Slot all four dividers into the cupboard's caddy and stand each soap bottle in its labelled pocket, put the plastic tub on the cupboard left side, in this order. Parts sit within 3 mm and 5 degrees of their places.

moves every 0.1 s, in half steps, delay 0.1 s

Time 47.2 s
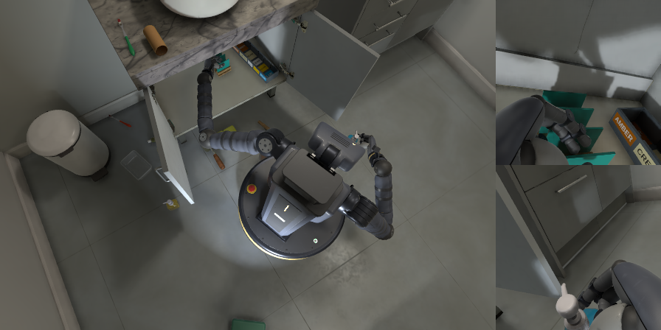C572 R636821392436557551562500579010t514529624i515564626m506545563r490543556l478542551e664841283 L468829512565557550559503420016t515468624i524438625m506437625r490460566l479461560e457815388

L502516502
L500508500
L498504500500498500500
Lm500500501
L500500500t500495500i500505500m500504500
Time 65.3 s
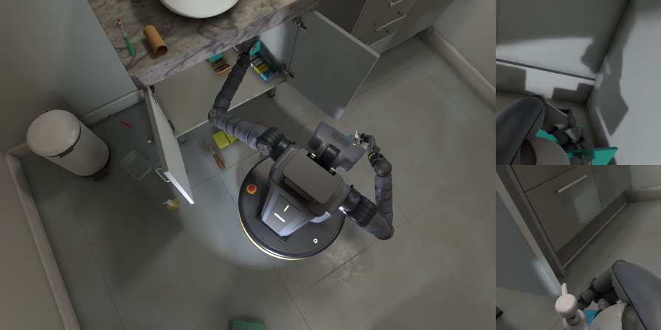C572 R636821392436557551562500579010t515528624i515563625m506545563r490543556l478542551e664841283 L512819532560557556566504425000t515459624i524446625m506446625r490458556l478458551e468809414

L500508498
L500508500500500500500
L500508500
L500508500
L500510500
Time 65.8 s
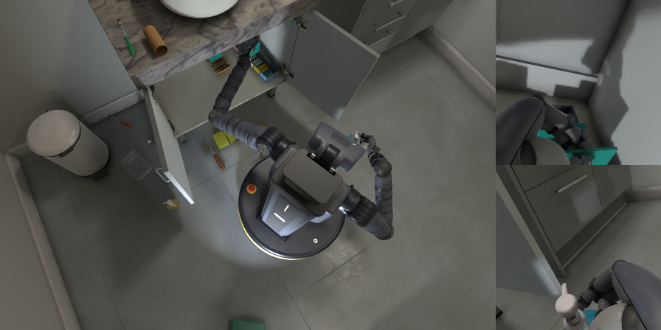C572 R636821392436557551562500579010t515528624i515563625m506545563r490543556l478542551e664841283 L512821532560558556566504425000t515459624i524446625m506446625r490458556l478458551e468809414

hold
hold
hold
L500518500t502475488i497513494m500512493r500499500
L500530500t503473487i496514494m500513493
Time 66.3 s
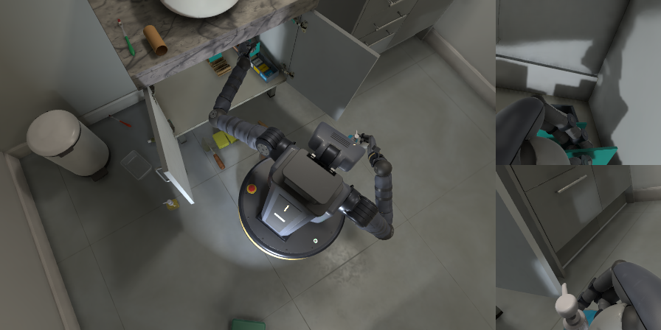C572 R636821392436557551562500579010t515528624i515563625m506545563r490543556l478542551e664841283 L512821532560557556566505425000t515459624i524446625m506446625r490458556l478458551e468810414

L500538500
L500544500t501474488m497512494e504510496
L500546500
L500544498
L502540500
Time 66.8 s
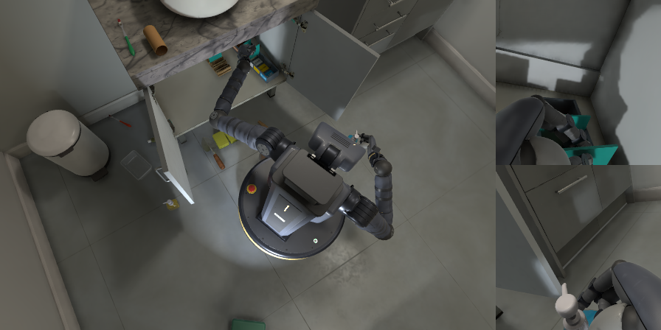C572 R636820392436557551562500579010t515528624i515563625m506545563r490543556l478542551e664841283 L512827532560557557566505425000t517458624i522445625m507446625r490457556l478458551e469812413

L502536500
L502532500
L502532500
L500532500
L500530500t499475488m499513493
